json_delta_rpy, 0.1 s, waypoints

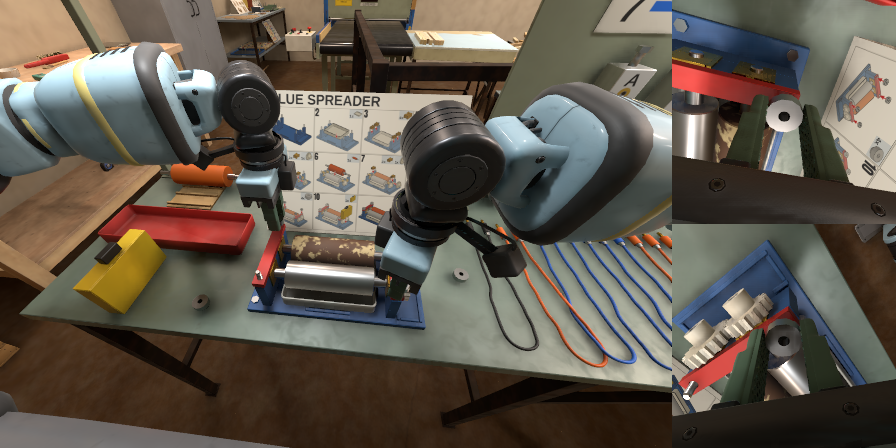R 402 -68 113, 1 -1 -100, -92 39 -1, 26. L 515 150 114, 0 1 -100, 100 3 0, 26. Base. Head 6 46. Camera 206 8 429, 69 7 -72, 10 -100 0

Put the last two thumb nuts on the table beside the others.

{"right": {"position": {"x": 0.1, "y": -1.0, "z": 12.0}, "rotation": {"roll": 0.0, "pitch": -0.1, "yaw": -0.5}, "grip": 0.00}, "left": {"position": {"x": -1.2, "y": 1.9, "z": 13.0}, "rotation": {"roll": 0.0, "pitch": -0.1, "yaw": -0.5}, "grip": 0.00}, "base": {"forward": 0.2, "left": 0.6, "turn_left": -0.1}, "head": {"pan": -0.3, "tilt": 0.0}}
